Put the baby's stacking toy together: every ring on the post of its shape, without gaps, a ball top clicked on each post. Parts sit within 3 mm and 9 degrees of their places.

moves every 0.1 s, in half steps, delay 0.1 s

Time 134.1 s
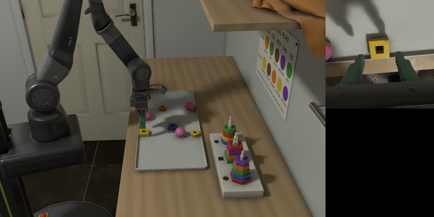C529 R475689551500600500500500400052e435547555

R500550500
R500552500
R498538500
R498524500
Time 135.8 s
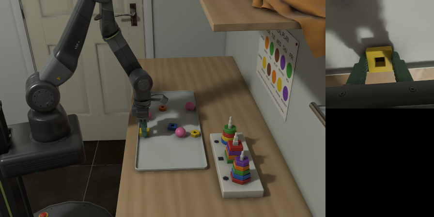C529 R476699551500600500500500400039e445554558

R560446461
R574448452
R579452449
R579456449
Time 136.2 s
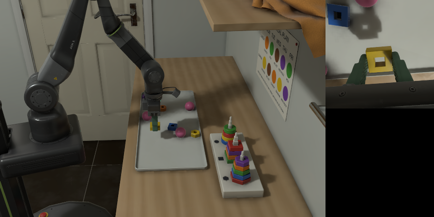C529 R490687543500600500500500400039e441550550

R579458449
R581460449
R581462447500500500500
R581462447
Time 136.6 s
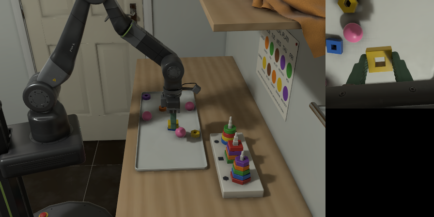C529 R507679531500600500500500400039e444552544

R581462447
R581464449
R581466447
R583468447
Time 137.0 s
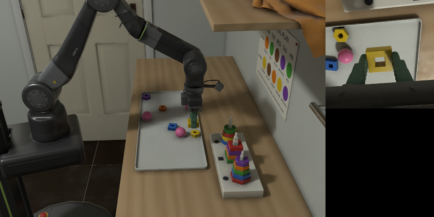C529 R525671520500600500500500400039e452557538

R583470447
R583472447
R583474447
R577480451
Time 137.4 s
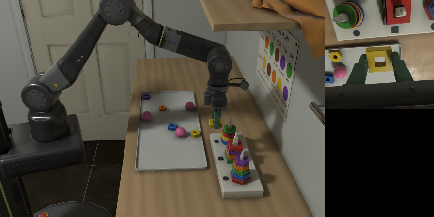C529 R541665510499600500500500400039e462566532

R568488458
R549494468
R532498481
R513498491
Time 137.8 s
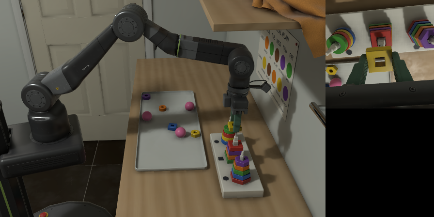C529 R557663499500600500500500400039e472578527

hold
hold
R498498502
R498502502
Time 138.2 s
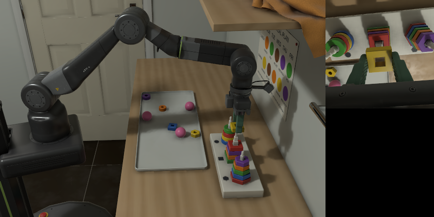C529 R558663499500600500500500400039e473580527

R498520502
R498540502
R498554502
R498556502
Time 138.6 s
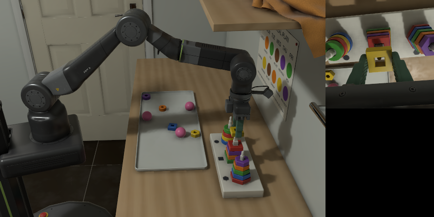C529 R558668499500600500500500400039e474581526

R498542502
R498524502
R498514502
R498508500
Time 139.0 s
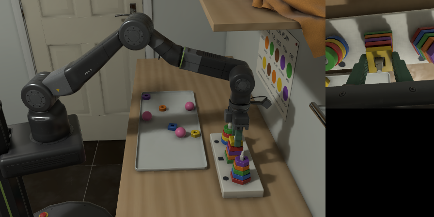C529 R558677499500600500500500400039e476584526

R498504500
hold
hold
R498500502500500500516
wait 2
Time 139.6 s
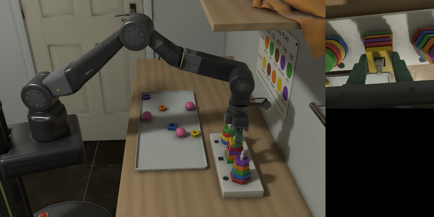C529 R558678499500600500500500400039e476585526

hold
hold
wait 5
R496496502
hold
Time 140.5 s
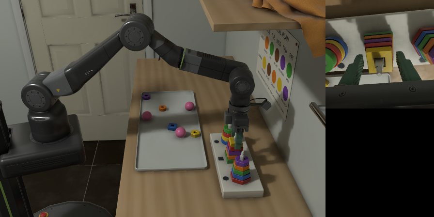C529 R558679499500600500500500400055e476585526

hold
hold
R498476502
R495450506
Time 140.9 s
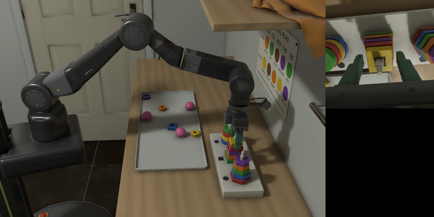C529 R558678499500600500500500400055e476585526

R484426523
R472418542
R458428565
R449450580500500500497
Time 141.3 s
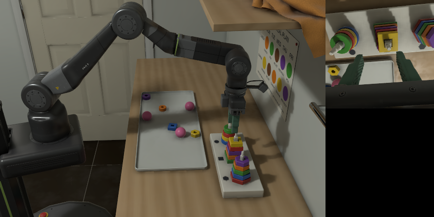C529 R554663505500600500500500400055e471576529

R442472587
R440486591
R440498593
R440504593
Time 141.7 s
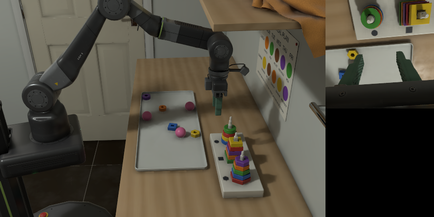C529 R544658521501600500500500400055e459563538

R440510591500498502500
R440512591
R442516591
R442520591
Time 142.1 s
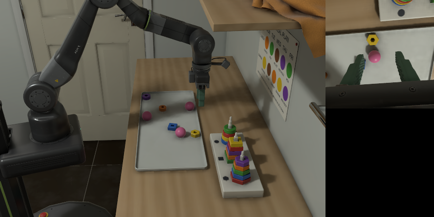C529 R530660544500600500501500400052e450556547

R442522591
R442524589
R442524589
R442526587
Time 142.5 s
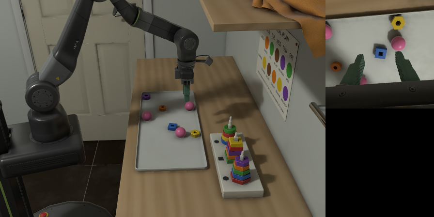C529 R518666563500600500501500400052e444553556

R442528587
R442528587
R442528587
R442530587
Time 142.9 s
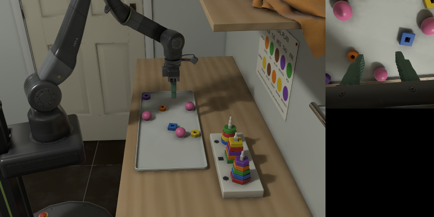C529 R506672582500600499501499400052e439552565

R442532587
R444532587
R444532585
R442530585
